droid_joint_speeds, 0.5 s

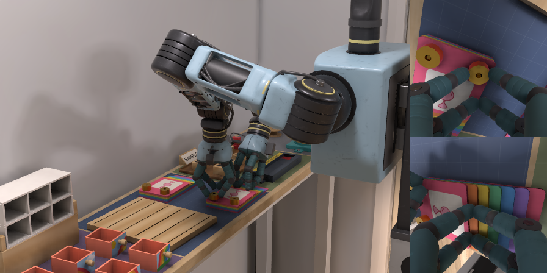R joints 65 67 -88 121 -87 51 -45, 379 -130 842, 0 54 -84, 1 -84 -54, 0, tips 19 -10 131, 19 1 127, -19 -2 126, -19 -15 130. L joints 108 5 -123 96 -74 54 102, 414 -36 858, 3 -7 -100, 94 35 1, 19, tips 19 18 131, 19 -17 131, -19 -6 127, -19 6 127. Torso joints 673. Base. Camera -336 1298 1455, 48 -83 -29, -87 -50 -1

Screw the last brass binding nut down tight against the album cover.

[0.00, 0.00, 0.00, 0.00, 0.00, 0.00, 0.00, 1.00, 0.000, 0.000, 0.000, 0.000, 0.000, 0.000, 0.000, 0.000, 0.000, 0.000, 0.000, 0.000, -0.20, 0.11, 0.20, 0.00, -0.05, 0.28, -2.19, 0.96, 0.000, 0.000, 0.000, 0.000, 0.000, 0.000, 0.000, 0.000, 0.000, 0.000, 0.000, 0.000, 0.000, 0.000, 0.000, 0.000]
